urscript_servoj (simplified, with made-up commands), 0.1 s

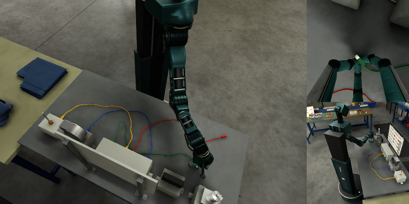R joints 20 35 79 25 -83 143, 593 -139 25, 0 0 -100, -93 -36 0, 5, tips 0 -6 148, 17 10 152, -6 3 148. Torso joints 656. Base. Camera 689 -523 1032, -45 31 -83, 51 86 5
servoj([0.3548, 0.6111, 1.3822, 0.4449, -1.4502, 2.4912])
rq_move(246)
set_thumb([0.000, -0.006, 0.148])
set_index([0.017, 0.010, 0.152])
set_middle([-0.006, 0.003, 0.148])
set_torso([0.656])
set_base([0.000, 0.000, 0.0000])

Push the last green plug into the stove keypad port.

servoj([0.3519, 0.6164, 1.3361, 0.4459, -1.4111, 2.4731])
rq_move(226)
set_thumb([0.000, 0.007, 0.138])
set_index([-0.015, -0.008, 0.128])
set_middle([0.015, -0.009, 0.130])
set_base([0.000, 0.000, -0.0001])
